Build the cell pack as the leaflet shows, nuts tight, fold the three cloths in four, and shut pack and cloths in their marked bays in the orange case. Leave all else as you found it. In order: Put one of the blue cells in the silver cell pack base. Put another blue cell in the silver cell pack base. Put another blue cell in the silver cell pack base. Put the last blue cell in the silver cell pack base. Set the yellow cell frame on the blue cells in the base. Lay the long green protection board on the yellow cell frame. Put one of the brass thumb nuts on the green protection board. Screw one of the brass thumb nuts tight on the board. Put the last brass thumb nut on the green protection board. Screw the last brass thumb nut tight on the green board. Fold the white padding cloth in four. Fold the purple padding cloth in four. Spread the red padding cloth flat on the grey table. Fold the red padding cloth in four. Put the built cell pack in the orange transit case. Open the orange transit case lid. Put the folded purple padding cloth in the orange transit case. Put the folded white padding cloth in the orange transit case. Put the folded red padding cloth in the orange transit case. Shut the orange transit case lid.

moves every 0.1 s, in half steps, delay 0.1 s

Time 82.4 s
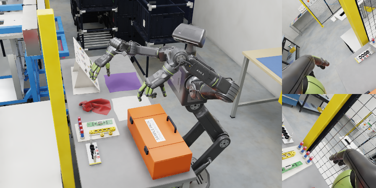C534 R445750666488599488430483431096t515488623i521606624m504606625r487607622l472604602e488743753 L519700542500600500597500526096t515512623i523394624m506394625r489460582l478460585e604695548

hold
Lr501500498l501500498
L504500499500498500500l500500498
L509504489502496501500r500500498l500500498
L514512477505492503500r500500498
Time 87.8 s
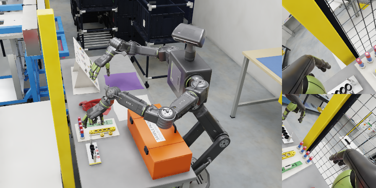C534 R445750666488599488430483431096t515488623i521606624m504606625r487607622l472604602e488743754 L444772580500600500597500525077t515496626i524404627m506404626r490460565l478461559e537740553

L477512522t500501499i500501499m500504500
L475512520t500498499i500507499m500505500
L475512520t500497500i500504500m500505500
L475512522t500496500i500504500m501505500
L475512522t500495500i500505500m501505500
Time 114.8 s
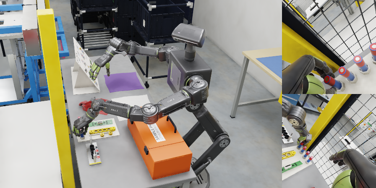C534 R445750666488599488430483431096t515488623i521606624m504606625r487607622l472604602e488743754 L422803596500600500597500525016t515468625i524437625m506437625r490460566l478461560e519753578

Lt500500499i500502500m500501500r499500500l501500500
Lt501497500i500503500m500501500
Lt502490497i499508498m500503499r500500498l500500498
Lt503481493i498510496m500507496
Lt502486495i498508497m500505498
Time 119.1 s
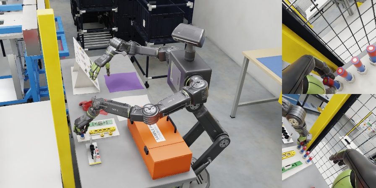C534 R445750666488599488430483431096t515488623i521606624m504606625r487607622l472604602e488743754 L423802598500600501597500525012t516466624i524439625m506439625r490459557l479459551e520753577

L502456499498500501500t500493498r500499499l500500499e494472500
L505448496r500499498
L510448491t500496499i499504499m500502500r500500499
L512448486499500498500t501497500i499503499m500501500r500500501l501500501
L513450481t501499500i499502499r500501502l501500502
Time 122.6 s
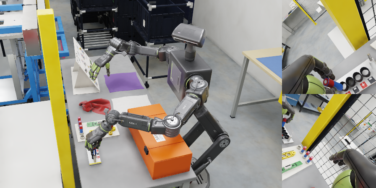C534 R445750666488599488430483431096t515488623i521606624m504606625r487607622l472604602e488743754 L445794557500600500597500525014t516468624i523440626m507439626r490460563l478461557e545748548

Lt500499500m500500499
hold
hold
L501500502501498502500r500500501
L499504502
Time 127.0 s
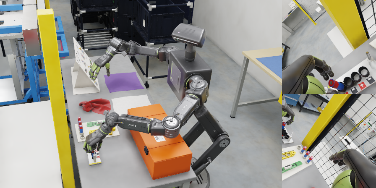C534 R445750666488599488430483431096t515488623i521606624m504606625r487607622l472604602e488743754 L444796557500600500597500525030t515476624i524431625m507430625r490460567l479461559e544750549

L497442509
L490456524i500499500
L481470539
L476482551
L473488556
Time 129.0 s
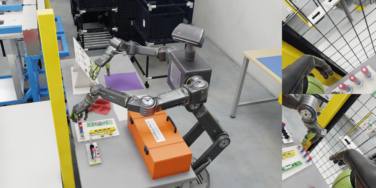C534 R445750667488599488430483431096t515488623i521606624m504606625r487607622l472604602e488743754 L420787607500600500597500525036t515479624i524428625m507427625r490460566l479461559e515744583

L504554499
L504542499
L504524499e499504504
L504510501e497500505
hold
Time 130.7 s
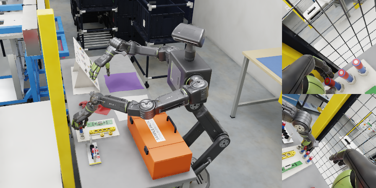C534 R445750667488599488430483431096t515488623i521606624m504606625r487607622l472604602e488743754 L419801607500600501597500525021t515470623i523434625m506433625r490460566l478461559e515751585

Lt500502501
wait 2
Li500501500
L505498496
hold
L504496499
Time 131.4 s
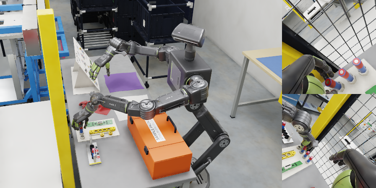C534 R445750667488599488430483431096t515488623i521606624m504606625r487607622l472604602e488743754 L419801607500600500597500525027t515474625i524432625m506432625r490460566l478461560e516751585

hold
Lt500494500i500505500m500505500
hold
Lt500494500i500505500m500505500
Lt500495500i500505500m500505500
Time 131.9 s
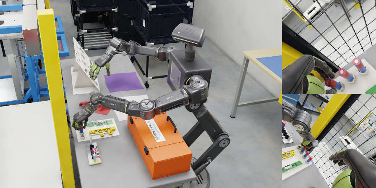C534 R445750667488599488430483431096t515488623i521606624m504606625r487607622l472604602e488743754 L419801607500600500597500525017t515469625i524437625m506437625r490460566l478461560e516751584

Lt500495500i500505500m500505500
Lt500499500i500503500m500505500
Li499500500m500505500
Lt501493498i499503499m500501499
Lt501489497i499504498m500501498r500500497l501500497
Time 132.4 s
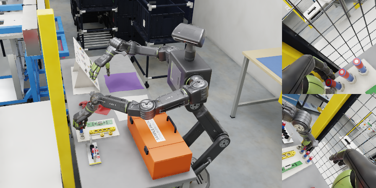C534 R445750667488599488430483431096t515488623i521606624m504606625r487607622l472604602e488743754 L419801607500600500597500525012t515468625i524439626m506442626r490460566l478461560e516751585

Lt501491498i499504499m500500499
Lt500493498m500502499r500500497
Lr500500497l500500498
hold
hold
L504484499t501493498i499505498r500499498l500499498
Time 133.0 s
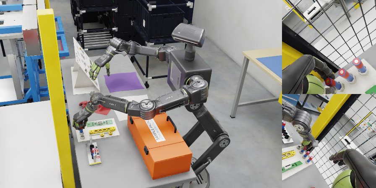C534 R445750667488599488430483431096t515488623i521606624m504606625r487607622l472604602e488743754 L419801607500600500597500525011t514466625i524439626m507441625r490460562l479461556e516751585

L504466499
L503448497m500503499
L506436494r500499499
L513432488
L518436478
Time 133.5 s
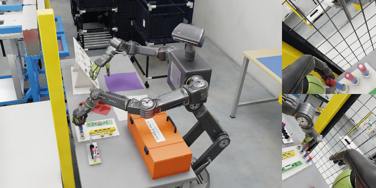C534 R445750667488599488430483431096t515488623i521606624m504606625r487607622l472604602e488743754 L420791606500600500597500525011t514466625i524439626m507441625r490459560l478460554e516746583

L521442473
L524450468e515472468
L528470456e521484460
L532488446
L535496441
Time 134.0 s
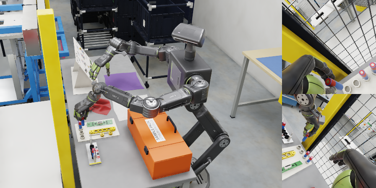C534 R445750667488598488430483431096t515488623i521606624m504606625r487607622l472604602e488743754 L425777598500600500597500525011t514466625i524439625m507441625r490458559l478460554e520740573

L534494440
L534498440
L535500441
L535500441
L533502444
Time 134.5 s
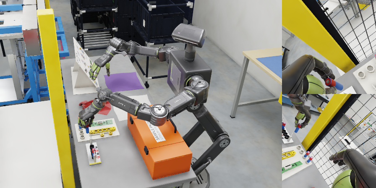C534 R445750666488599488430483431096t515488623i521606624m504606625r487607622l472604602e488743754 L434777582500600500597500525011t514466625i524439625m507441625r490458559l478460554e530742560

L532518453e531508472
L527536465e528512477
L516552478
L510560493
L504548499
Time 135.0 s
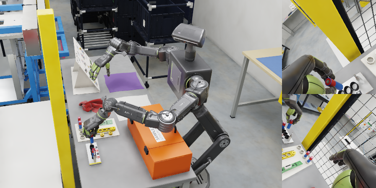C534 R445751666488599488430483431096t515488623i521606624m504606625r487607622l472604602e488743754 L441786570500600501597500525011t514466625i524439625m507441625r490458559l478460554e538746553

L502534501
L502516501
hold
hold
hold
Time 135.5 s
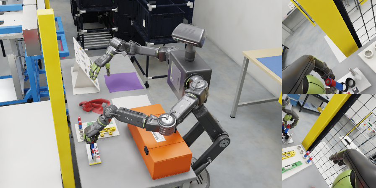C534 R445750666488599488430483431096t515488623i521606624m504606625r487607622l472604602e488743754 L441794570500600501597500525011t514466625i524439625m507441625r490458559l478460554e539749553

hold
hold
L501496504
hold
L501498502
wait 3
L502500501
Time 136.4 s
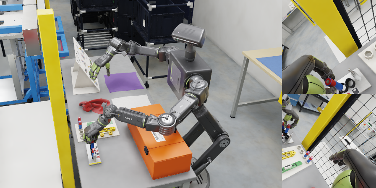C534 R445750666488599488430483431096t515488623i521606624m504606625r487607622l472604602e488743754 L441794570500600501597500525011t514466625i524439625m507441625r490458559l478460554e539749553

L503504503498500501500
L503506503t502493498i500504499m499503498
L502508501
L502508501
L502510501
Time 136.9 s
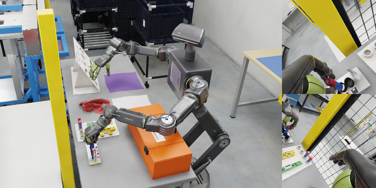C534 R445750666488599488430483431096t515488623i521606624m504606625r487607622l472604602e488743754 L441796570500600500597500525010t515466624i524439626m506442624r490458559l478460554e539750553

L502510501i499505499m500502500
L502508501
L502508501r500500499l500499499
L502508499t501493498
L502508499r500499499
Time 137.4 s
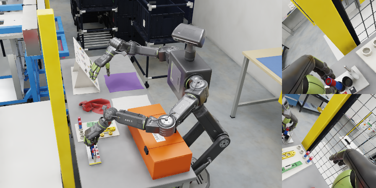C534 R445750666488599488430483431096t515488623i521606624m504606625r487607622l472604602e488743754 L441799570500600500597500525010t515466624i525439626m506442625r490458559l478459553e539752553

L502506501i499506498
L502504501t501492498
L502502501m500503499
hold
L502498501
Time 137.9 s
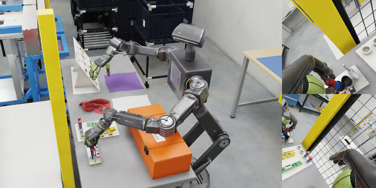C534 R445750666488599488430483431096t515488623i521606624m504606625r487607622l472604602e488743754 L441801570500600500597500525010t515466625i525440626m506442625r490458558l478459553e539753554

hold
hold
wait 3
Lt501494498i499504499m500501499r500500499
Lt500498500i500501500m500501500r500500499
Lt500501500i500499500m500499500r500500501
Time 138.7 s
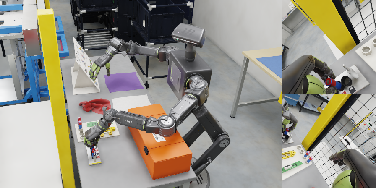C534 R445750666488599488430483431096t515488623i521606624m504606625r487607622l472604602e488743754 L441801570500600500597500525010t515466625i525440626m506442625r490458558l478459553e539753554

Lt500503500i500497500m500497500r500500501
Lt500505500i500495500m500495500
Lt500509499i499491499m500489500r500500502l501502502
Lt500507499i499494499m500491500l501502503
L502496501t500504500i499497500m500495500r500503504l500501502
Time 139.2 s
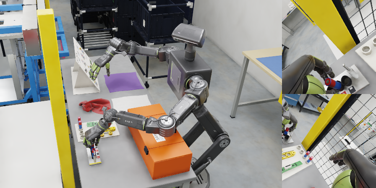C534 R445750666488599488430483431096t515488623i521606624m504606625r487607622l472604602e488743754 L441801570500600500597500525025t515474624i524433625m506434625r490458559l479460554e539753554

Lr500502504l500500502
Lr500501504l500500502
Lr500499503
Lr500500502l500500502
hold
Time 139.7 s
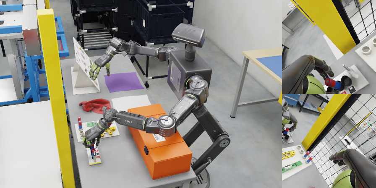C534 R445750666488599488430483431096t515488623i521606624m504606625r487607622l472604602e488743754 L441801570500600500597500525030t515476625i524431626m506431625r490459565l478461557e539753553

Ll500500502
hold
Li500499500m501499501
L502490501
L502480501t500502500i500498500m500497500
L502466499i500498500
L502452499t501504500i500497500m500497500
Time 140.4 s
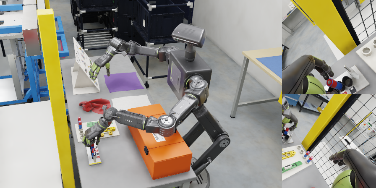C534 R445750666488599488430483431096t515488623i521606624m504606625r487607622l472604602e488743754 L441798570500600500597500525032t514477625i524430626m506429626r490460566l478461559e539752553

L502446499m500498500
L501450502i500497500m500498500
L501462502t500501500
L502476501i500499500
L502486501
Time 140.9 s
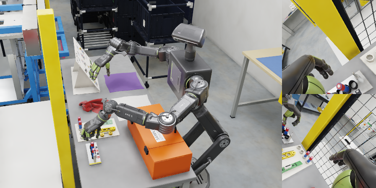C534 R445750666488599488430483431096t515488623i521606624m504606625r487607622l472604602e488743754 L441787570500600500597500525039t515480625i524426626m506426625r490460566l478461559e538747553

hold
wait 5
L502500501
hold
hold
hold
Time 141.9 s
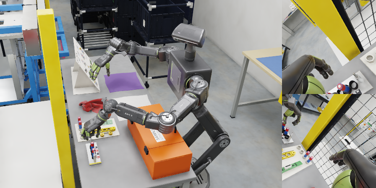C534 R445750666488599488430483431096t515488623i521606624m504606625r487607622l472604602e488743754 L441786570500600500597500525039t515480625i524426626m506426625r490460566l478461559e538747553

hold
Ri501500500r500492501l500498501
Ri502500500m501500500r500462496l502480507
Ri502500500m502500500r502437471l505449498
Rm502500500r502446450l507438471
Rr502473451l505458452
Rr501495473l502485463
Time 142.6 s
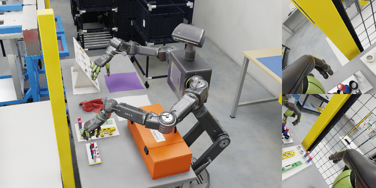C534 R445750666488599488430483431096t515488623i523606624m506606625r489541584l478543589e488743754 L441786570500600500597500525039t515480625i524426626m506426625r490460566l478461559e538747553

hold
Rr500501497l501500497
R501500498t500501500m500499500l501500498 L504492501502500501500
R498502494 L506486500505500503500
R493506485502502499500t500504501i500496501m500498500l500501497 L512476498509500503500
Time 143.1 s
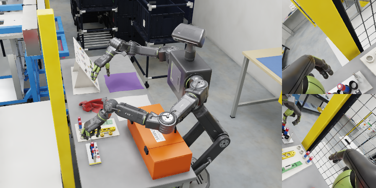C534 R445751666488599488430483431096t515488623i523606624m506606625r490540566l479538562e488743753 L442785570500600501597500525039t515480625i524426626m506426625r490460566l478461559e539747552

R489512476501504498500t500502501i501498501m500498500 L518460497516500504500
R483516465501504498500t500506502i500496501 L524446495520498504500
R479522458503504497500t500512503i500493502m500495501r500500498l500501498 L528438496525500507500
R476524455503506497500t500504500i500495500m500495500r501500500l501500500 L528436496528500508500e535488477
R475524453503506497500r500500501 L527440500530500508500e528488481
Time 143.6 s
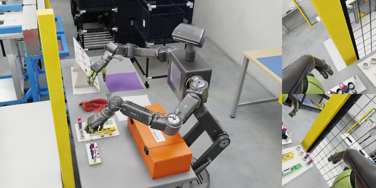C534 R440756657491599491427487433088t515497626i523599626m506602626r490541565l478539559e485744745 L447773570494598519597500526039t515480625i524426626m506426625r490460566l478461559e545745548

R475524453503506497500t500498499i500499499m500496500r500500501l500500501 L525442505530500508500e526490484
R476524455503506497500t500501500m500498500 L522448510527500506500e522500489
R476526455503504497500t500514501i500493501m500492500r500500498l500501498 L521452513527500506500e518500490
R474524456503504497500t500503500i500496500m500496500r500499500l501500500 L521456513530500508500
R475526453503506497500t500501499i500496500m500495500r500500501 L521454513530500508500
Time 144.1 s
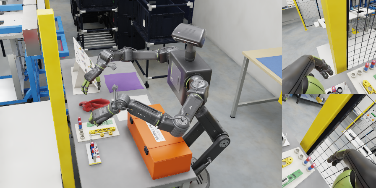C534 R432764644494600495423492436075t515503625i523593626m506594625r490541565l478539559e482744730 L453758573488589545597500526039t515480625i524426626m506426625r490460566l478461559e553743543

R475522453502506499500t500499499i500498499m500497500r500500501l500500501 L521452513528500508500
R476524455501506498500i500497500m500495500 L521456514528500508500t500501500m500499500
R474524456503506497500t500504500i500496500m500496500 L519456515530500508500
R474524456503506497500t500504500i500495500m500495500 L519456515529500506500
R477526457501504498500t500504500m500496500 L519456515527500506500
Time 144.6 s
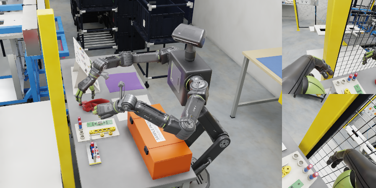C534 R425771630498600498420497440068t515505625i523588626m506588626r490540566l478539560e481744713 L458746576482572567597500526040t515481625i524426626m506425625r490460566l478461559e559744540

R478530461502504499500t500504500i500496500m500495500 L519456515528500508500
R479534465502504499500t500504500i500496500m500496500 L519456515530500508500
R482538470t500504500i500495500m500495500 L520456517530500508500i500499500
R486542475t500504500i500495500m500496500 L519456515528500508500
R490542480t500504500i500495500m500495500e514498456 L519460515525500507500
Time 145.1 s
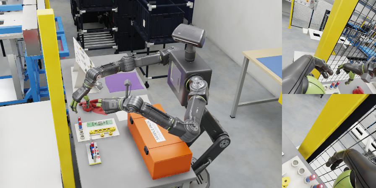C534 R419781620500600500418500443056t515510625i523581625m506581626r490540566l478539560e484743696 L463734581478550584597500526040t515481625i524425626m506425625r490460566l478461559e564746539

R491538484t500504500e513492460 L517464514523500506500
R493528490t500504500i500497500m500497500e512492469 L512472513518500505500
R499518496500502500500t500501500i500499500 L509484510511500503500
R499502498t500511498i500494499m500494498r500500498l501500499 L506486505505500503500
Rt500502500i500499500m501500500r500499500l501500500
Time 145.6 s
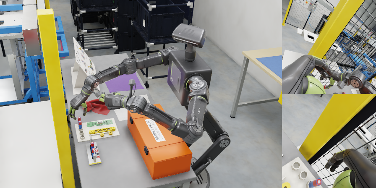C534 R417789616500600500418500443046t515515625i523576625m506576625r490540566l478539560e488742688 L466726583476534591597500526041t515481625i524425626m506425625r490460566l478461559e568748538

Rt500509499i500496500m500496499r500500499l500500499
R504498505t500497501i500503501m500503501r500500501l500500501
Ri500502500
hold
hold
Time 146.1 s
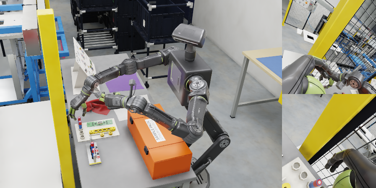C534 R416790616500600500418500443042t515519625i523576626m506576625r490540566l479539560e488743687 L466726583476534591597500526041t515481625i524425626m506425625r490460566l478461559e568748538

hold
R506496505 L502496506
hold
hold
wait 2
R503504503i500499500m500499500
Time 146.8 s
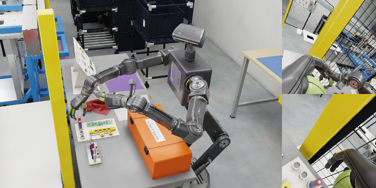C534 R417790616500600500418500443043t515518625i523576625m506576625r490540566l479539560e488743687 L466726584476534591597500526041t515481625i524425626m506425625r490460566l478461559e568748538

R504514505t500502500i501500500
R502522506t500501500i500499500m500498500
R502526506m500499500
R504526505t500510498i499495499m500495498r500500499l500500499
R504526505t500505500i500496500m500495500r500501500l500500499
